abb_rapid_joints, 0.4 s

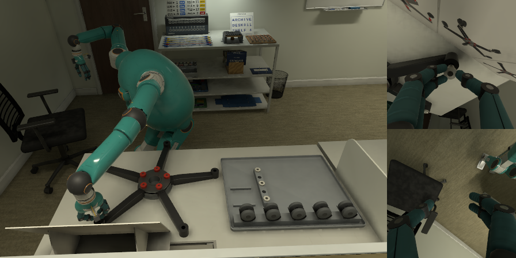R joints 115 138 -85 130 108 -88 -94, 285 -472 192, 1 0 -100, -35 94 0, 67, tips 0 -43 145, 12 41 147, -12 42 147. L joints 96 84 -94 36 -50 87 -30, 504 608 75, -4 -26 -96, 100 1 -4, 14, tips 0 16 145, 12 -16 147, -12 -15 146. Torso joints 377. Base. Camera 497 1335 872, -41 -71 -56, -85 52 -3
T_ROB_R: MoveAbsJ [114.5,138.0,-85.0,129.6,107.5,-87.6,-93.8], vmax, fine, tool0;
T_ROB_R: g_MoveTo 67.1;
T_ROB_R: Set_thumb [0.0,-42.7,145.4];
T_ROB_R: Set_index [11.5,41.4,146.9];
T_ROB_R: Set_middle [-11.5,41.5,146.6];
T_ROB_L: MoveAbsJ [96.1,83.9,-94.3,36.0,-49.6,87.1,-29.8], vmax, fine, tool0;
T_ROB_L: g_MoveTo 13.9;
T_ROB_L: Set_thumb [0.0,15.7,145.1];
T_ROB_L: Set_index [11.5,-16.0,146.6];
T_ROB_L: Set_middle [-11.5,-14.6,146.3];
Set_torso [377.1];
Set_base [0.0,0.0,0.0];

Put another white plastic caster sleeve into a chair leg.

T_ROB_R: Set_thumb [0.0,-43.1,145.4];
T_ROB_R: Set_index [11.5,41.7,146.9];
T_ROB_R: Set_middle [-11.5,42.0,146.5];
T_ROB_L: MoveAbsJ [95.5,83.3,-94.3,35.2,-49.6,87.1,-30.1], vmax, fine, tool0;
T_ROB_L: g_MoveTo 0.5;
T_ROB_L: Set_thumb [0.0,-4.2,136.2];
T_ROB_L: Set_index [11.5,2.9,138.7];
T_ROB_L: Set_middle [-11.5,0.2,140.3];
Set_base [-0.1,0.0,0.0];
